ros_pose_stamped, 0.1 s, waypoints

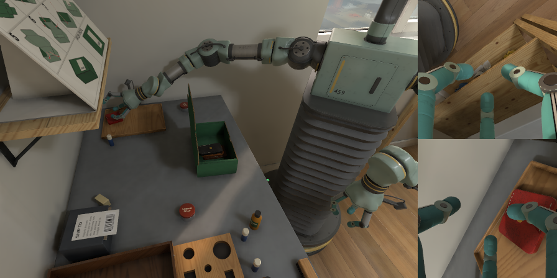R 391 -932 71, 51 -74 -44, -25 36 -90, 58, tips 0 -44 146, 27 20 145, -26 20 145. L 448 81 33, 5 -5 -100, 85 53 2, 39, tips 0 28 147, 24 -14 146, -24 -14 147. Base. Camera 988 -155 696, -67 -31 -67, -44 90 2
right_pose: {position: {x: 0.3909, y: -0.9323, z: 0.0712}, orientation: {x: -0.253, y: 0.810, z: -0.505, w: 0.158}}
right_gripper: {position: 0.0575}
right_thumb: {thumb_x: 0.0000, thumb_y: -0.0440, thumb_z: 0.1462}
right_index: {index_x: 0.0269, index_y: 0.0198, index_z: 0.1445}
right_middle: {middle_x: -0.0259, middle_y: 0.0202, middle_z: 0.1446}
left_pose: {position: {x: 0.4478, y: 0.0810, z: 0.0333}, orientation: {x: 0.483, y: 0.875, z: -0.009, w: 0.035}}
left_gripper: {position: 0.0393}
left_thumb: {thumb_x: 0.0000, thumb_y: 0.0277, thumb_z: 0.1469}
left_index: {index_x: 0.0241, index_y: -0.0138, index_z: 0.1463}
left_middle: {middle_x: -0.0237, middle_y: -0.0140, middle_z: 0.1467}
base: {forward: 0.0000, left: 0.0000, turn_left: 0.000}

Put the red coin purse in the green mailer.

right_pose: {position: {x: 0.3909, y: -0.9320, z: 0.0710}, orientation: {x: -0.253, y: 0.810, z: -0.505, w: 0.158}}
right_gripper: {position: 0.0715}
right_thumb: {thumb_x: 0.0000, thumb_y: -0.0441, thumb_z: 0.1462}
right_index: {index_x: 0.0377, index_y: 0.0215, index_z: 0.1465}
right_middle: {middle_x: -0.0374, middle_y: 0.0213, middle_z: 0.1466}
left_pose: {position: {x: 0.4474, y: 0.0806, z: 0.0336}, orientation: {x: 0.481, y: 0.876, z: -0.008, w: 0.034}}
left_gripper: {position: 0.0399}
left_thumb: {thumb_x: 0.0000, thumb_y: 0.0279, thumb_z: 0.1470}
left_index: {index_x: 0.0244, index_y: -0.0144, index_z: 0.1465}
left_middle: {middle_x: -0.0242, middle_y: -0.0139, middle_z: 0.1468}
base: {forward: -0.0004, left: -0.0002, turn_left: 0.000}
